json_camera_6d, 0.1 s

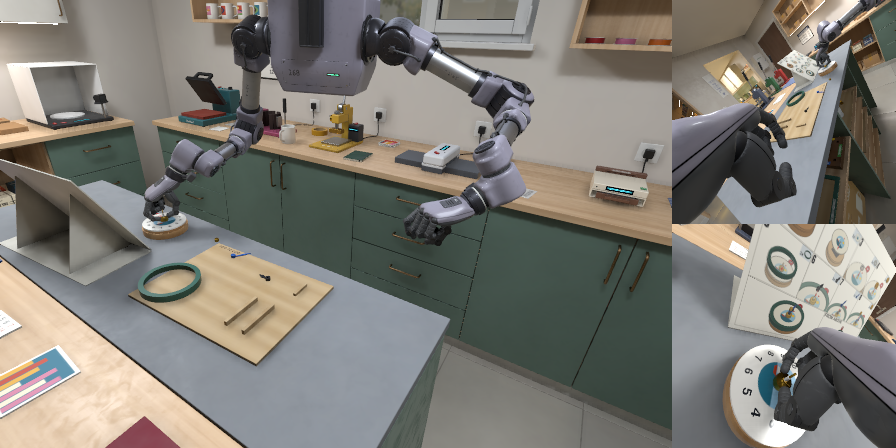R -544 -14 1172, -2 89 45, -87 20 -44, 9, tips 13 30 108, 22 62 109, 5 45 63, -12 43 56, -28 40 51. L 194 43 867, -36 85 40, 93 27 25, 10, tips 15 -29 108, 22 -64 109, 5 -44 74, -11 -40 66, -27 -38 59. Base. Camera 1453, 2 -89 -46
{"right": {"position": [-0.544, -0.014, 1.172], "rotation": [0.485, 0.402, -0.777, -0.874, 0.201, -0.441], "gripper": 0.009, "thumb": [0.013, 0.030, 0.108], "index": [0.022, 0.062, 0.109], "middle": [0.005, 0.045, 0.063], "ring": [-0.012, 0.043, 0.056], "little": [-0.028, 0.040, 0.051]}, "left": {"position": [0.194, 0.043, 0.867], "rotation": [-0.102, -0.456, 0.884, 0.929, 0.274, 0.249], "gripper": 0.010, "thumb": [0.015, -0.029, 0.108], "index": [0.022, -0.064, 0.109], "middle": [0.005, -0.044, 0.074], "ring": [-0.011, -0.040, 0.066], "little": [-0.027, -0.038, 0.059]}, "base": [0.000, 0.000, 0.000]}

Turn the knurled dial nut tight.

{"right": {"position": [-0.541, -0.012, 1.176], "rotation": [0.215, 0.445, -0.869, -0.976, 0.081, -0.200], "gripper": 0.000, "thumb": [0.020, 0.050, 0.097], "index": [0.020, 0.040, 0.095], "middle": [0.005, 0.045, 0.063], "ring": [-0.012, 0.042, 0.056], "little": [-0.028, 0.041, 0.051]}, "left": {"position": [0.194, 0.043, 0.867], "rotation": [-0.102, -0.457, 0.884, 0.929, 0.274, 0.249], "gripper": 0.010, "thumb": [0.015, -0.029, 0.108], "index": [0.022, -0.063, 0.109], "middle": [0.005, -0.044, 0.074], "ring": [-0.011, -0.039, 0.066], "little": [-0.027, -0.038, 0.059]}, "base": [0.000, 0.000, 0.000]}
